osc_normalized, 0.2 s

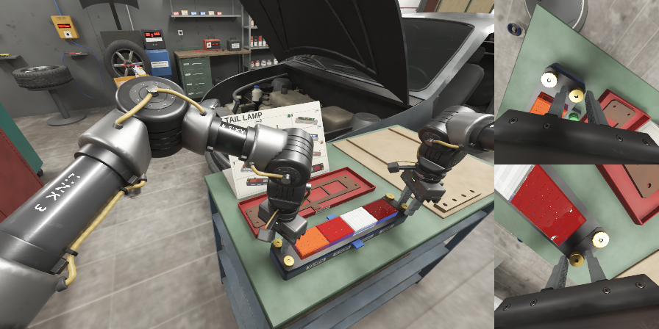R 643 -430 66, 0 0 -100, 100 1 0, 34. L 466 -32 66, 0 0 -100, 64 77 0, 34. Base. Camera 137 10 555, 80 10 -59, 12 -99 0

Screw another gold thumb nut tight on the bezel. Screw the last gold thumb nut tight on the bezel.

[0.000, 0.000, 0.000, 0.000, 0.000, 0.000, 0.39, 0.000, 0.000, 0.000, 0.000, 0.000, 0.000, 0.39, 0.000, 0.000, 0.000]
